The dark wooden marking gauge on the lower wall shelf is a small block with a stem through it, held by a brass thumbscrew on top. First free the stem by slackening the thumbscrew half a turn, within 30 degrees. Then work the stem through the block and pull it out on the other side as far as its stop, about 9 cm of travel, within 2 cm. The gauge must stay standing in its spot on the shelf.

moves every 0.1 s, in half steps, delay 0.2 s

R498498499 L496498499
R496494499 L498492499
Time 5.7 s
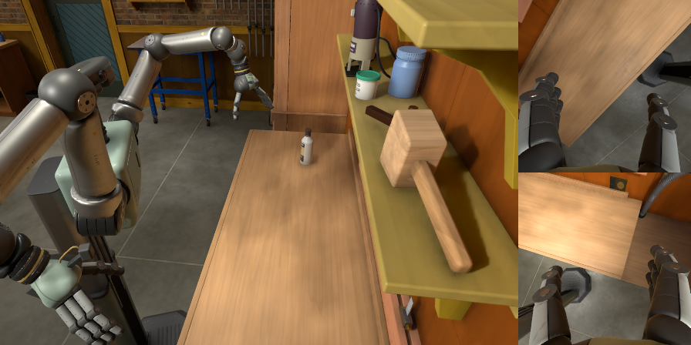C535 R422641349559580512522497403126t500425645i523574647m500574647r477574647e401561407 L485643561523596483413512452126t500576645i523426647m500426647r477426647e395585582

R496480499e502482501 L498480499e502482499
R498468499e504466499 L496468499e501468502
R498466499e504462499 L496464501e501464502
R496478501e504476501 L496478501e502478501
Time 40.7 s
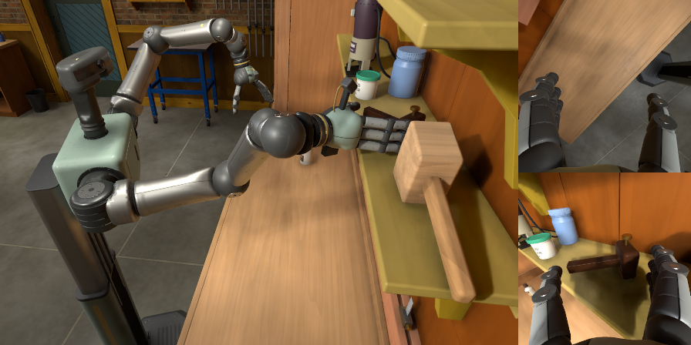C535 R555577408587513548549500413126t500424645i523574647m500574647r477574646e473631431 L485636561523596483413512452126t500576645i523426647m500426647r477426647e394579582

R506506510
R510510515500498500500
R509508513
R506506510501498498500
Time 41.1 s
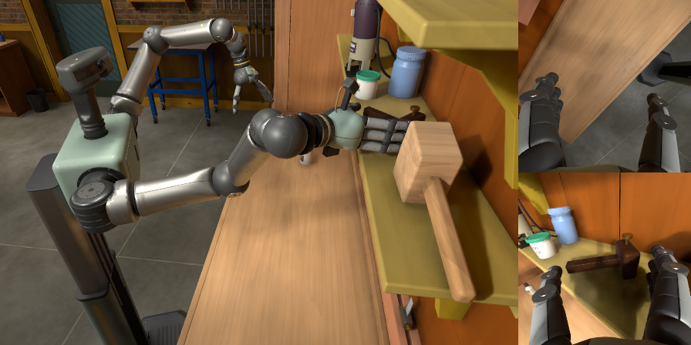C535 R556577408586514549549500413126t500424645i523574647m500574647r477574646e473631431 L485636561523596483413512452126t500576645i523426647m500426647r477426647e394579582

R504504507
R501502502
hold
hold
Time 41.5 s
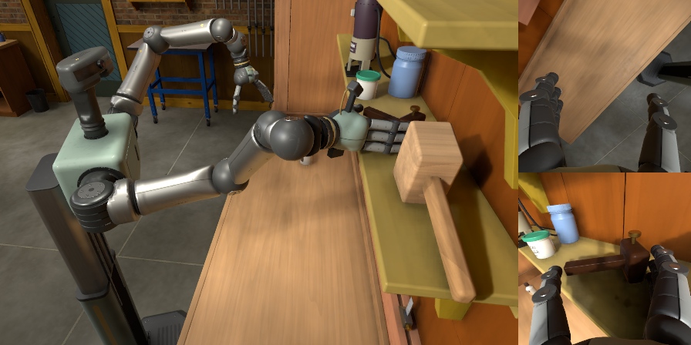C535 R559580411585514550551500414126t500424645i523574647m500574647r477574646e473631434 L485636561523596483413512452126t500576645i523426647m500426647r477426647e394579582

R496498499
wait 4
R497500497
hold
hold
hold
R499496496500502500500t500503500i500497500m500497500r500496500
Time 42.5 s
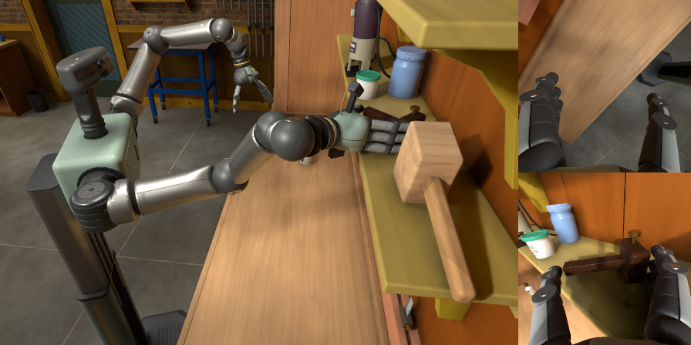C535 R559580411586514550550500414126t500424645i523574647m500574647r477574646e473631434 L485636561523596483413512452126t500576645i523426647m500426647r477426647e394579582

R502496492t500507500i500493500m500493500r500493500
R503496490500502500500t500510500i500490500m500490500r500490500
R500496492500502500500t500499500i500489500m500490500r500490500
R500498494500504500500i500489500m500489500r500501500
R500498494500504500500i500489500m500489500r500503500
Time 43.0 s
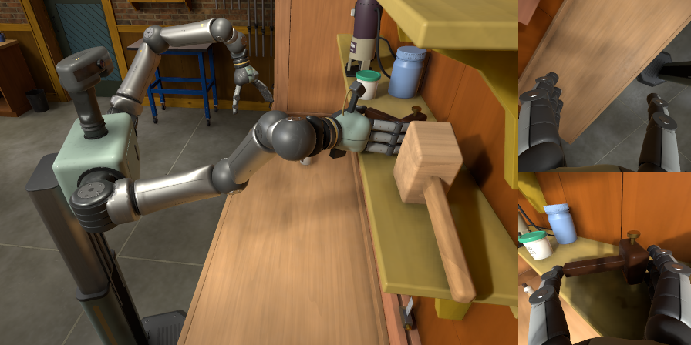C535 R560580410586514549549500413120t500429645i523568647m500568647r477567647e473630433 L485636561523596483413512452126t500576645i523426647m500426647r477426647e394579582

R499498496500504500500i500489500m500489500
R499496496500504500500t500507502i500501500m500499500r500496501
R499498496500504500500t500522505i500498501m500497501r500489502
R501498496500506500500t500535506i500492501m500492502r500482503
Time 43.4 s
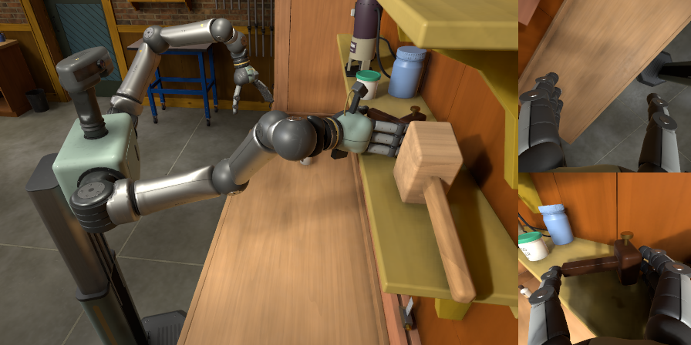C535 R561579409587514547547500412114t500424644i523556647m500557647r477567647e473630433 L485636561523596483413512452126t500576645i523426647m500426647r477426647e394579582

R501498496500506500500t500533504i500485501m500485501r500483502
R499498496500504500500t500525501i500482500m500478500r500485501
R500498494500504500500t500519497i500484499m500479498r500488499
R500498494500506500500t500516495i500485498m500481497r500489498
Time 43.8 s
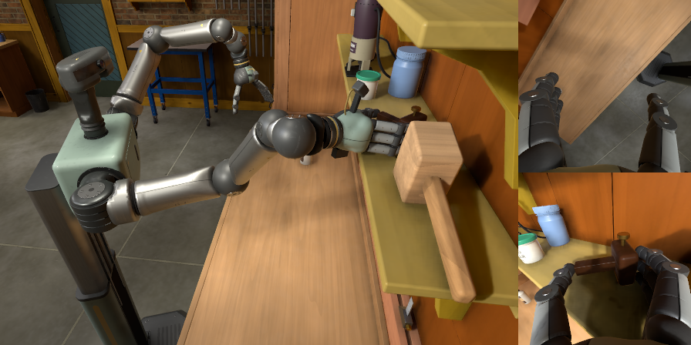C535 R561579408589514544544500410091t500444649i523553648m500553648r477555649e473631433 L485636561523596483413512452126t500576645i523426647m500426647r477426647e394579582

R499498496500506500500t500517493i500485497m500482496r500487497
R499498498501506498500t500517492i500485496m500480495r500484496
R499496496501506498500t500526489i500475495m500471493r500474494
R499496496500506500500m500475495
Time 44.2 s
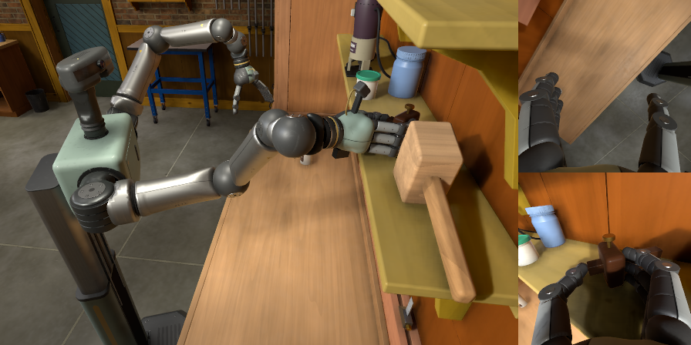C535 R562579407591514540540500408047t500467647i523532646m500533646r477538647e473632432 L485636561523596483413512452126t500576645i523426647m500426647r477426647e394579582

R500498494500506500500t500521491i500482496m500476494r500485497
R500498494500506500500t500522491i500485496m500479494r500489498
R499498496500506500500t500521493i500488497m500484496r500492499
R499500496500506500500t500520494i500490497r500494499
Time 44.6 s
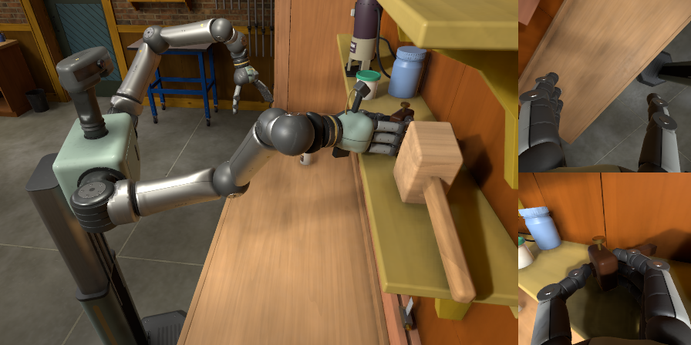C535 R563579406592514535536500407032t500472644i523520645m500521645r477523645e473633433 L485636561523596483413512452126t500576645i523426647m500426647r477426647e394579582

R500498494500506500500t500518495i500491497m500487497
R500498494500508500500t500516495i500491497m500491498r500495498
R500498494500508500500t500514497i500492498m500492499r500496499
R500498494498508499500t500513497i500493498
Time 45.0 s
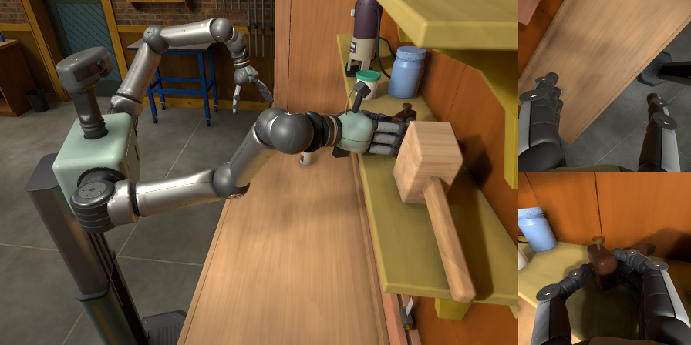C535 R564579405594514531532500405032t500471644i523519646m500521646r477523646e473634433 L485636561523596483413512452126t500576645i523426647m500426647r477426647e394579582

R500498494500508500500t500512497m500490498r500497499
R499498496500508500500t500511497m500491498
R499498496500506500500t500510498i500494498m500494499r500497499
R497498497500506500500r500498499
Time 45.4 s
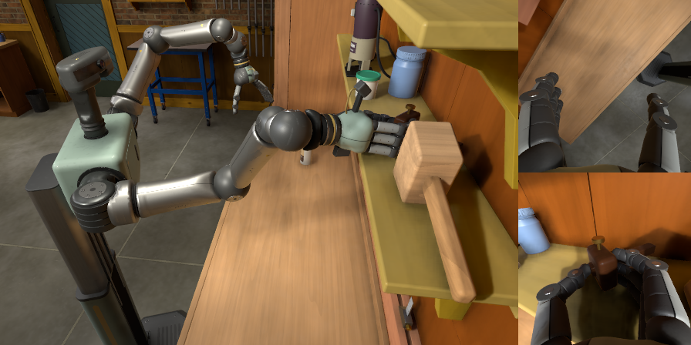C535 R564579404596514526526500403032t500471644i523520646m500521646r477523646e473636433 L485636561523596483413512452126t500576645i523426647m500426647r477426647e394579582

R497498497500508500500t500509498m500492498
R497498497500508500500m500491497
R497498495500508500500t500509498m500490497
R497498497500506500500
